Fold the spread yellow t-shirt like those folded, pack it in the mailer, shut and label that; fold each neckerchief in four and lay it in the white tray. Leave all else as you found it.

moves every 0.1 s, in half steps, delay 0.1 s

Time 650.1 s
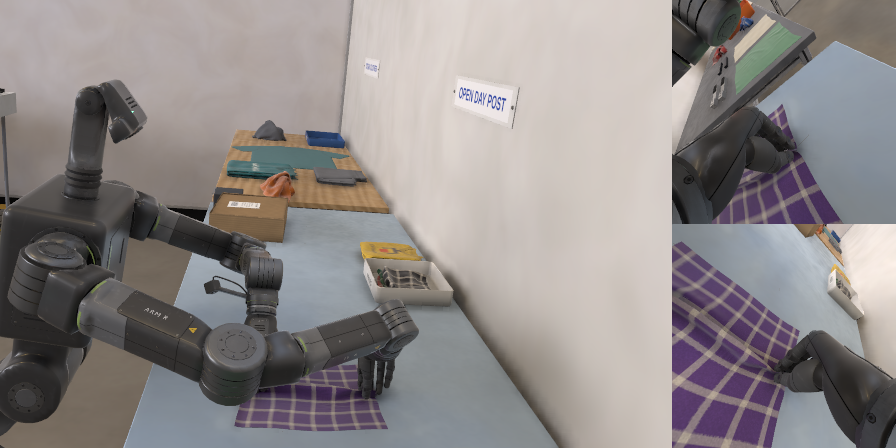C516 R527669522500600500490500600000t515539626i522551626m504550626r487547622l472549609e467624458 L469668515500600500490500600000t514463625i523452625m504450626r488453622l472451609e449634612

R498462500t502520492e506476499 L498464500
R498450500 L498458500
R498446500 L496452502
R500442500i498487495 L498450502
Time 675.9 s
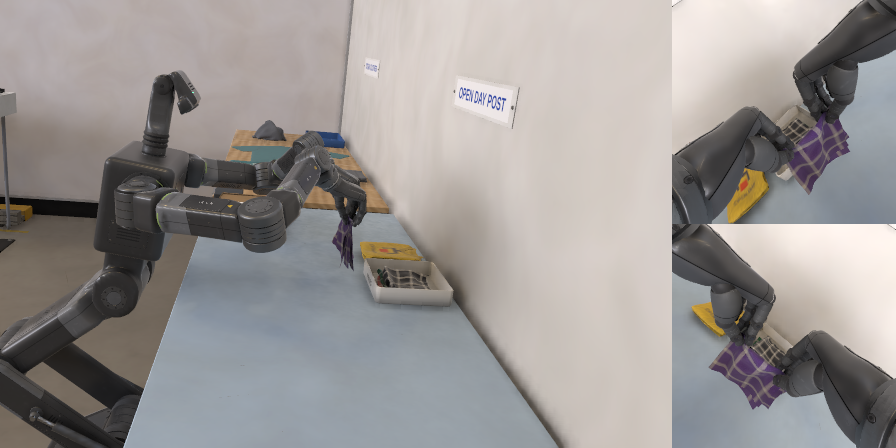C516 R518617655515596522590478538000t516536625i522551626m504549626r488547622l472549610e465599562 L516617677518597482405522522000t515462625i522450626m504448624r488453622l472451609e447616749

R561498520501500486500 L560498524501498484500
R563496517501498484500 L561498520501498484500
R563496513501498484500 L561498516501498484500
R564498509501500486500 L561498513501498486500
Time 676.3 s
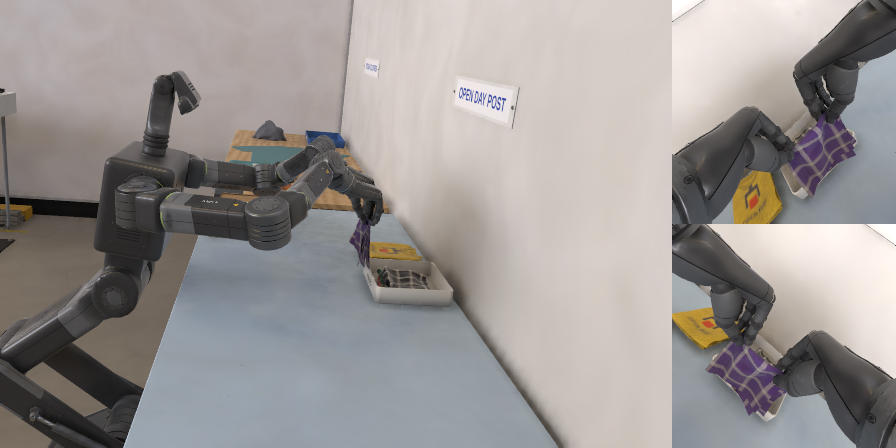C516 R531617660524595522587469538000t516536625i522551626m504549626r488547622l472549610e467600569 L529617682528595483407531522000t515462625i522450626m504448624r488453622l472451609e448617748

R564500507501500486500 L564500509501498486500e509498483
R566500503501500484500 L566500507501500484500
R566502503501500484500 L566502507501500484500
R564506503501500484500 L564506507501500484500
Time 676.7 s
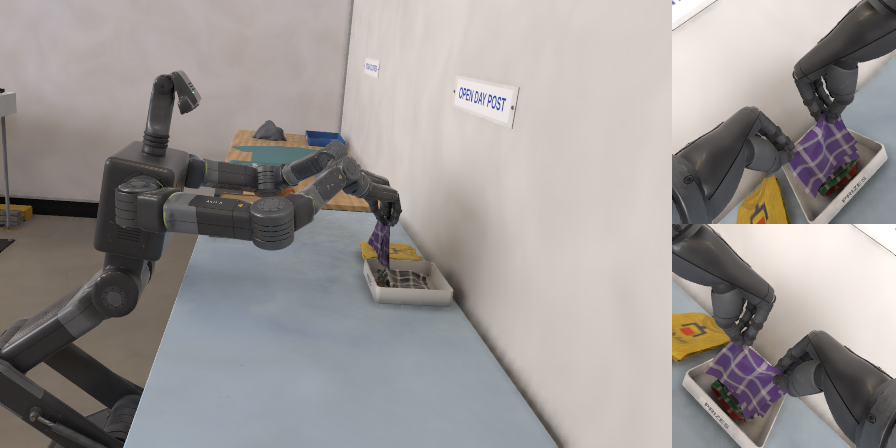C516 R544617662532592523583461539000t516536625i522551626m504549626r488547622l472549610e469602574 L542617684536592484411539522000t515462625i522450626m504448624r488453622l472451609e449617745

R566508503501500484500e508508533 L566508507501500484500
R566508503501500484500e507508537 L566508505501500484500
R566508501501500484500e507510541 L566510505501498484500
R564510503503500484500e505512544 L564510505501498484500
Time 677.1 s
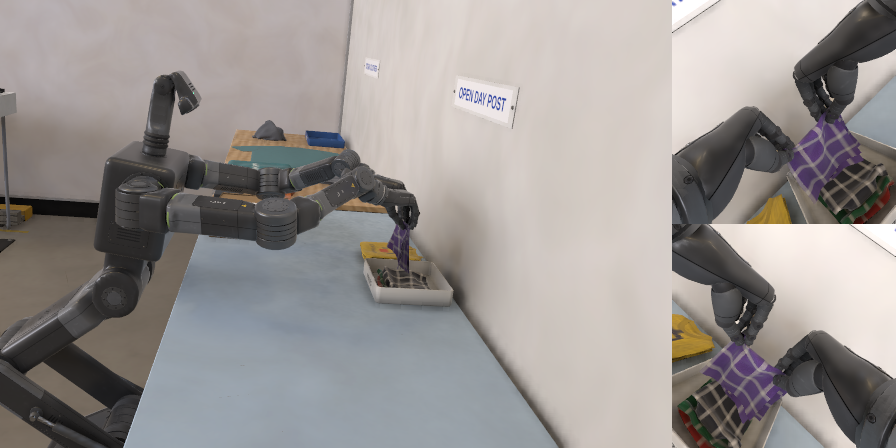C516 R558619663541588524579453539000t516536625i522551626m504549626r488547622l472549610e470603581 L555619685545588484415548522000t515462625i522450626m504448624r488453622l472451609e452618739

R562514503503502484500 L562514507501500484500
R562518503501502482500 L562516507501500482500
R562522503501500482500 L562522507501500482500
R560524502501500484500 L558524504501500484500
